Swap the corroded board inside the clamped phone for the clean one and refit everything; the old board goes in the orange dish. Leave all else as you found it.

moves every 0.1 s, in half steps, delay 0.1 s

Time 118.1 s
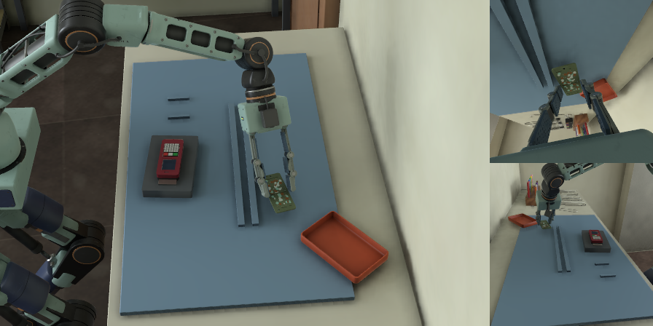C544 R511808554518581444595500530044e416724583

R570500427500472497500
R571502429500470497500
R571504429499470498500
R566506435499472498500
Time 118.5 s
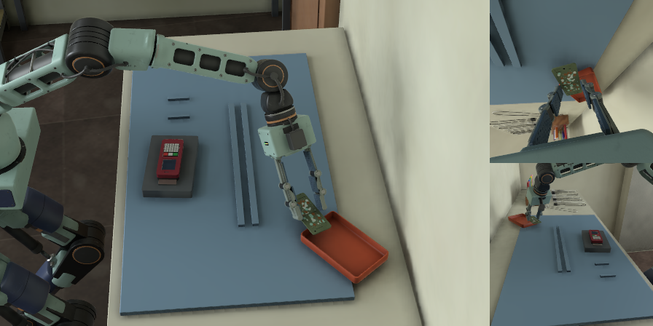C544 R526808538529581449587500549044e420732574

R558508444500476497500
R543510457500482497500
R526512475499488498500
R513508488
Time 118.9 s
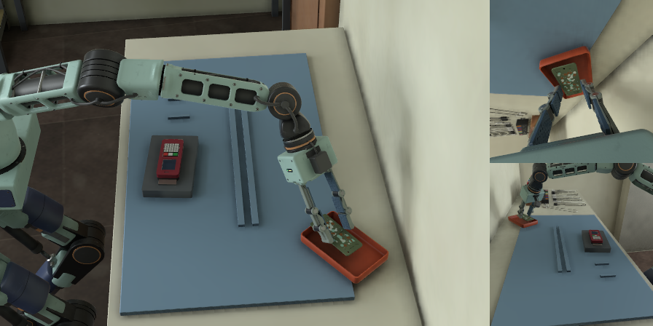C544 R538810526537581455577500564044e425744567

R504504495499498498500
R500500500
hold
hold
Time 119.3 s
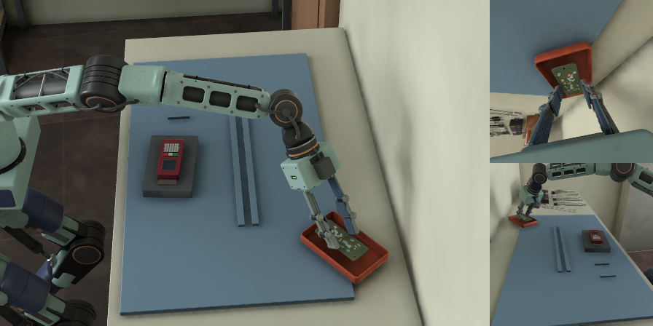C544 R539811524539581456575500566044e425746566

hold
R500512503
R498522504
R498524504
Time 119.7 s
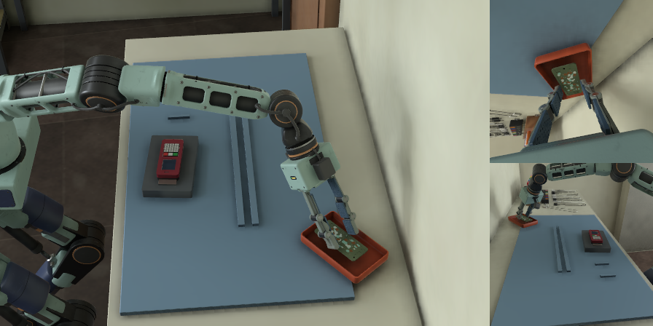C544 R539812524539581456575500566044e425746566

R500516503
R500512503501500502500
R498510501
R500508500
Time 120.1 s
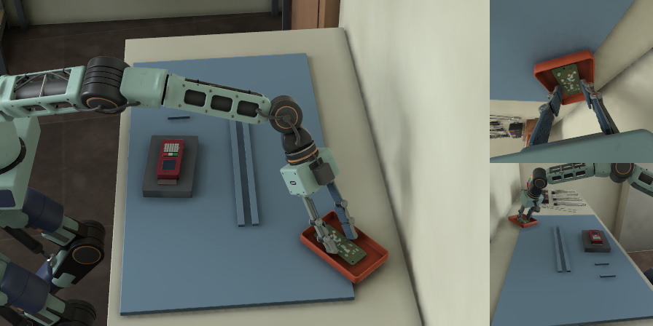C544 R539816525538581456575500566044e426747566

hold
R500504500
hold
hold
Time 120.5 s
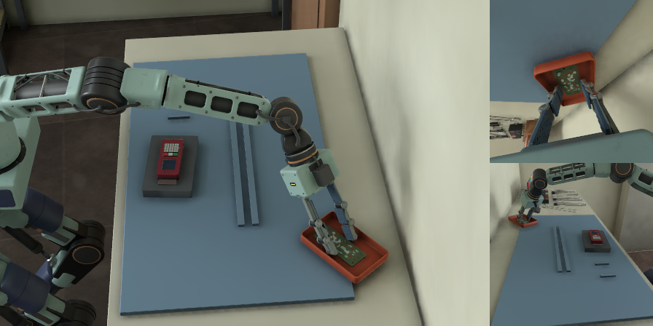C544 R539817525539581456575500566044e426747566

hold
R500502500500500500510
R500502500500500500507
hold
hold
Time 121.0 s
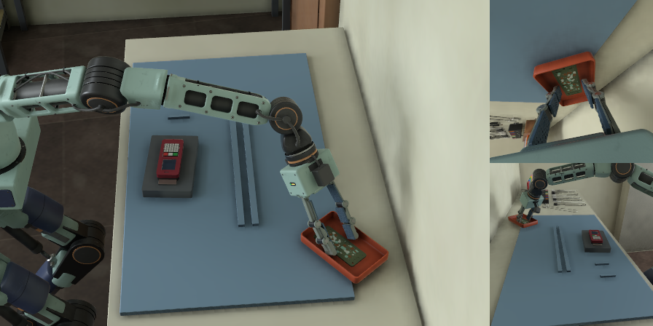C544 R539817525539581456575500566051e426747566

R500500500
R500496500
R500490500
R500482500
R500474500
R500462500
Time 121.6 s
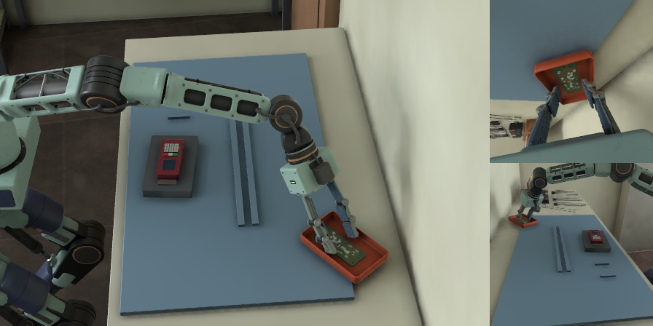C544 R539815525539581456575500566051e425746567

R496450501
R484436505
R472426509e470446493
R455438517
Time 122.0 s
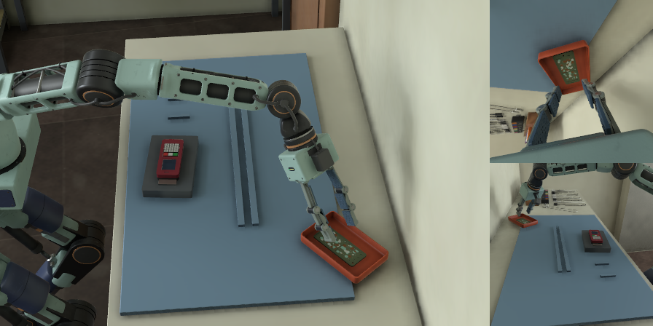C544 R537804525539581456575500566051e423741567

R446460518
R450478517
R462492513
R480502507
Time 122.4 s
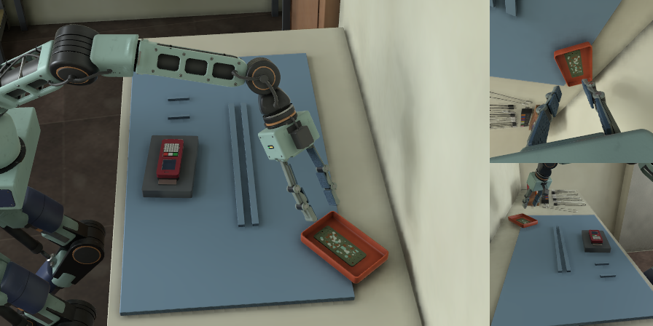C544 R527794529539580455575500566051e413727566

hold
hold
hold
hold
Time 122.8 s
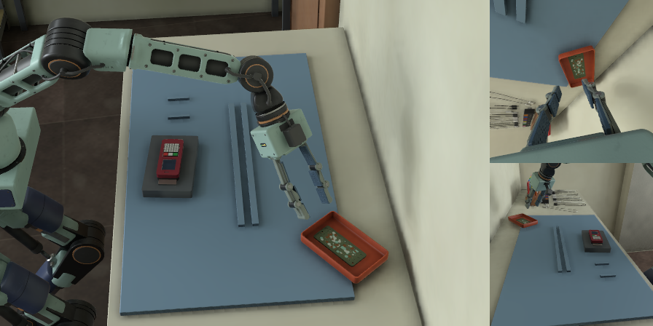C544 R525794530539581456575500566051e411724566

hold
hold
hold
hold
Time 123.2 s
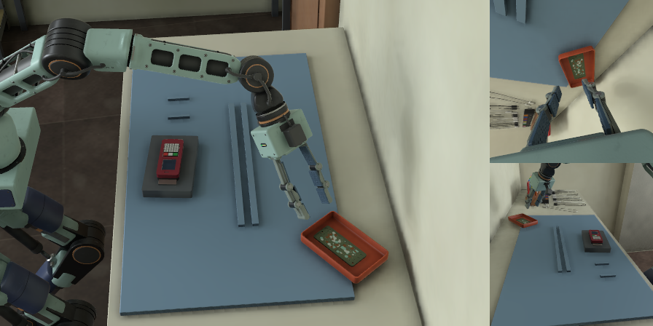C544 R525794530539581456575500566051e411724566

hold
hold
hold
hold
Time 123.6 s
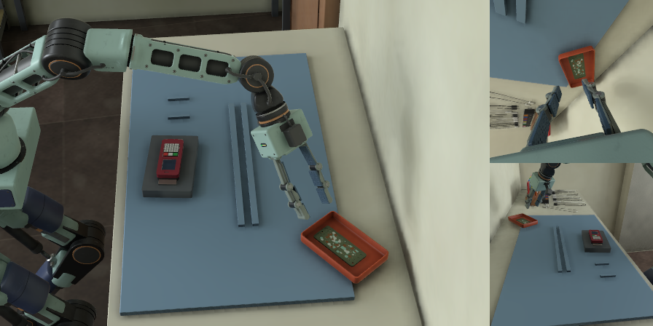C544 R525794530539581456575500566051e411724566

done
